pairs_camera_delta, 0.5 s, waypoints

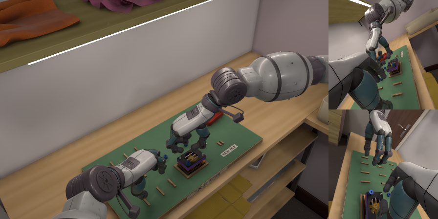R 72 131 960, 0 78 62, -99 10 -13, 11, tips 24 36 133, 26 80 135, 9 54 93. L -39 204 865, 20 54 82, -47 79 -40, 62, tips 21 -17 153, 34 -98 154, 9 -99 154. Base. Camera 799, -3 -78 -63

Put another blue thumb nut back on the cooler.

R: position x=+0 y=-53 z=+75 rotation rx=+0.7 ry=+1.2 rz=-1.5 grip=+1 thumb thumb_x=+0 thumb_y=-1 thumb_z=+0 index index_x=+0 index_y=+0 index_z=+0 middle middle_x=+0 middle_y=+0 middle_z=+0 | L: position x=+0 y=+0 z=+0 thumb thumb_x=+0 thumb_y=+1 thumb_z=+0 index index_x=+0 index_y=+0 index_z=+0 middle middle_x=+0 middle_y=+0 middle_z=+0 | base forward=+0 left=+0 turn_left=+0.0
